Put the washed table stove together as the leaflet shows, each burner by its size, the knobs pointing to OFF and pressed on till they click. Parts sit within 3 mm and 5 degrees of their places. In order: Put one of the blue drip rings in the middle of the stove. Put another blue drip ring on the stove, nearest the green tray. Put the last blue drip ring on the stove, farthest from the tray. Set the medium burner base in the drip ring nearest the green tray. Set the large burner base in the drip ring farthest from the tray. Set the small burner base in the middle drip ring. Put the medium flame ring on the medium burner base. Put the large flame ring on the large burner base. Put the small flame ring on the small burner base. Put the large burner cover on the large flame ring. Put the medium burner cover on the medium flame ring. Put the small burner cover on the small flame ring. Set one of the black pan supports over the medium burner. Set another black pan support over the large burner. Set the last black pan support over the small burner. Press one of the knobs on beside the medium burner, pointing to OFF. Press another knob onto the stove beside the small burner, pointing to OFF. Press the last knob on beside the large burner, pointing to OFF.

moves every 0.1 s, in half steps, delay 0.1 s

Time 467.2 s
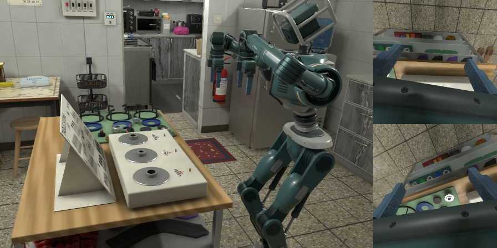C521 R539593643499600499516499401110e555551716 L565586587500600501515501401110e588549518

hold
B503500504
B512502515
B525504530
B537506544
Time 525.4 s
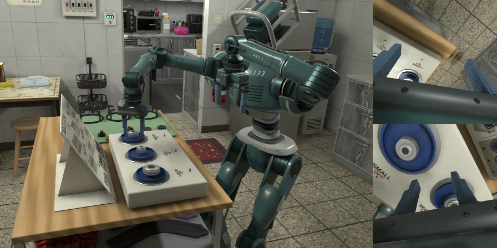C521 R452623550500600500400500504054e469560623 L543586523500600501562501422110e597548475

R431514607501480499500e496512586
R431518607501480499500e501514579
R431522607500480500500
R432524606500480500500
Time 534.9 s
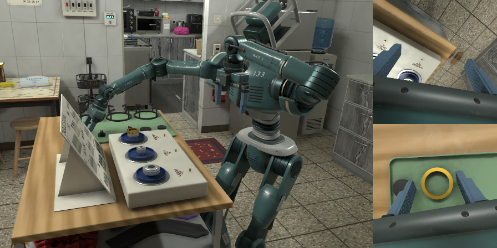C521 R385650609454585474451500587070e470578661 L543586524500600501562501422110e597549475

R500514500
hold
hold
R500500500499500501478
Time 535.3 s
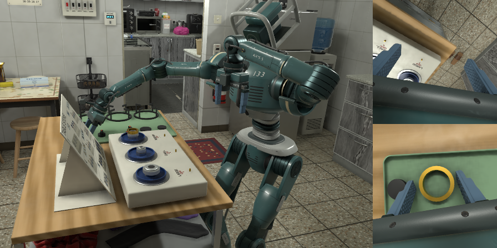C521 R385654609454585474451500587070e470580660 L543586524500600501562501422110e597549475

hold
hold
hold
hold
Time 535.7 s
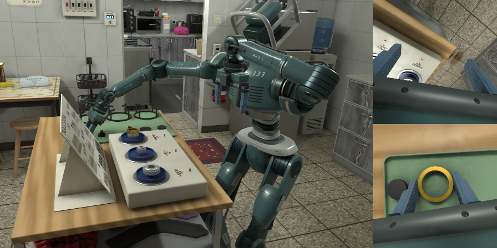C521 R385654609454585473451501587057e470580661 L543586524500600501562501422110e597549475

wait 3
R500480500
R503458497
R510430488e505464514 Le499500499
R521414472
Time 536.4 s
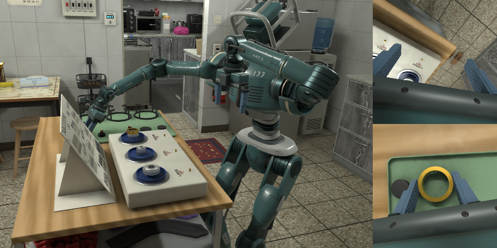C521 R385650609454585473451501587057e471578662 L543586524500600501562501422110e597549475

R537410451
R554420435
R564436420
R572450410
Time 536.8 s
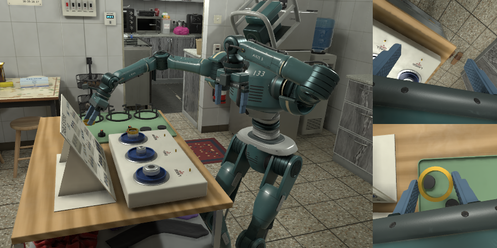C521 R392633601454584473451500587057e472570665 L543586524500600501562501422110e597549475

R576464406
R578474404e490474460
R579482403e489470450
R579486403e487478440
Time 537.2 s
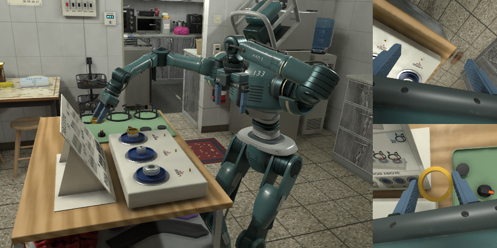C521 R410623579454584473451501587057e470564659 L543586524500600501562501422110e597549475

R580488402e488482432
R580490402
R579490403
R579492403
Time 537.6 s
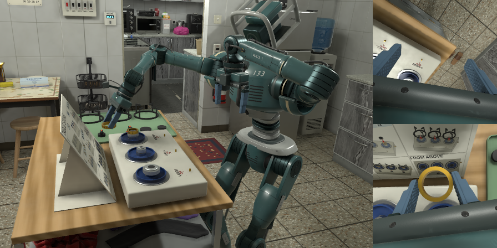C521 R427620558454585473451501587057e468560645 L543586524500600501562501422110e597549475

R579492400e504486405
R576494400e511486398
R578496399e518490397
R578498399e525496396
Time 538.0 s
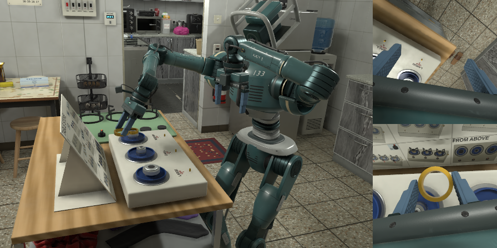C521 R444618536454585473451501587057e469557625 L543586524500600501562501422110e597549475

R575500399500498500500
R575502399
R573506400
R570510403500500500500
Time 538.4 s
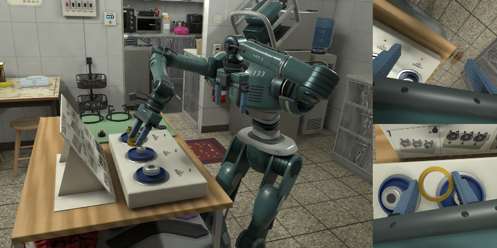C521 R461619514454585473450501587057e476558602 L543586523500600501562501422110e597549475

R562518417
R550526433
R528530460
R512530481
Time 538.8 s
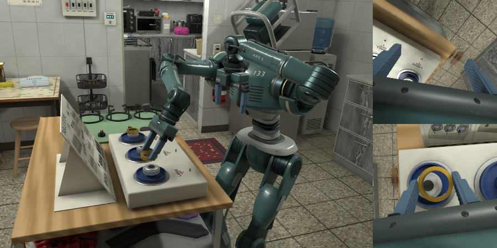C521 R474623496455585474451500587057e487563584 L543586523500600501562501422110e597549475

R503520494
hold
hold
hold
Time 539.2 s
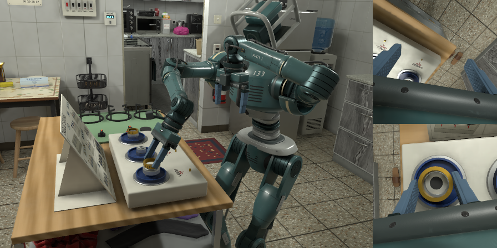C521 R476627494455585473450501587057e489566581 L543586524500600501562501422110e597549475

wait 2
R499502499
R496506498
R499510499
R500510500
R500510500
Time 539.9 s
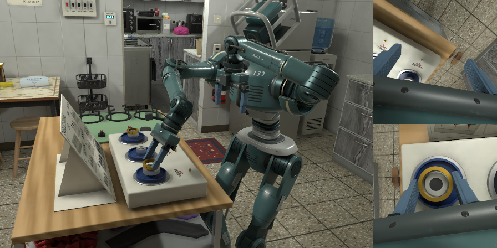C521 R476628493455585473450501587057e489566581 L543586523500600501562501422110e597549475

R500508500
R500506500
hold
hold
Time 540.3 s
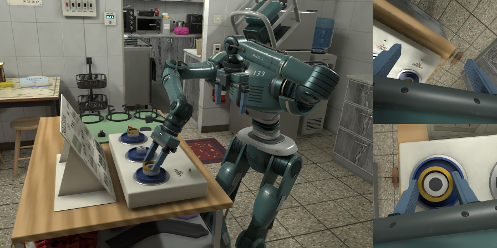C521 R476630493455585473450501587057e489567581 L543586523500600501562501422110e597549475

R500500500500500500513
hold
hold
hold
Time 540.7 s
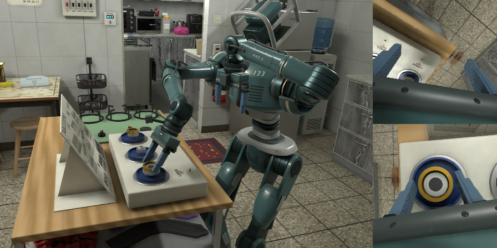C521 R476630493454585473450501587070e489567581 L543586524500600501562501422110e597549475

hold
hold
R500482503501500499500
R497464511
R490460542503502494500
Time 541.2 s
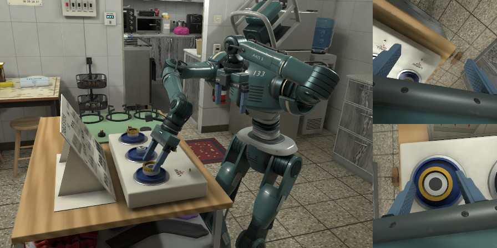C521 R476628494455585474450500587070e489567581 L543586523500600501562501422110e597549475

R484468573505504490497e456460561
R476480600506506489500e445464582
R474492615507506487495
R473498622509504486500
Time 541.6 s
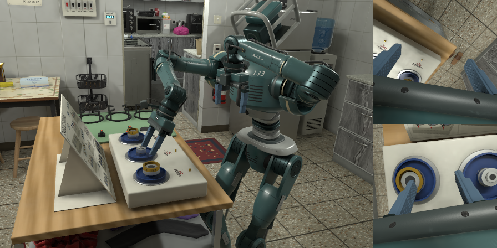C521 R472622508459588477452501588067e481559593 L543586524500600501562501422110e597549475

R474502624509504486496
R474504624509506486500
R473506625507506485495
R473506625507506485500
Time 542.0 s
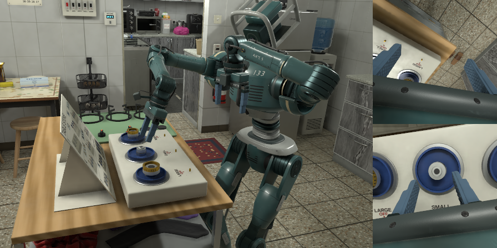C521 R466622537468593484456501590054e471558616 L543586523500600501562501422110e597549475

R473506622509504486496e490504611
R473506622509504486500e500504610
R474506624507506485500e507512612
R476510622507506485500e514516608
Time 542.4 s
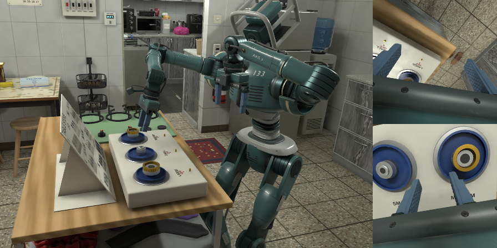C521 R460623564478597489459501591049e468559641 L543586523500600501562501422110e597549475

R474514621507504485500
R474520621507504485500
R474526618509504486500
R476536614507504487500
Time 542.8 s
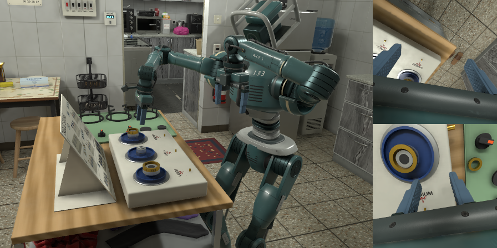C521 R454626590488599495462501593049e472563664 L543586524500600501562501422110e597549475

R477546607506506486500
R482556583505506487500
R489562558505504490500
R495556532504502493500
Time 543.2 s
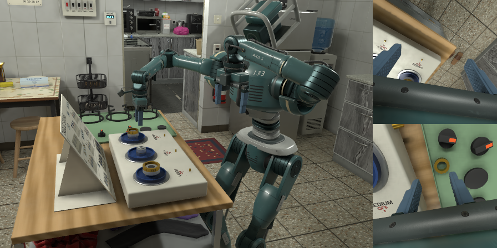C521 R449637610497600499466500594049e479570679 L543586524500600501562501422110e597549475

R497540514
R500520503
hold
hold
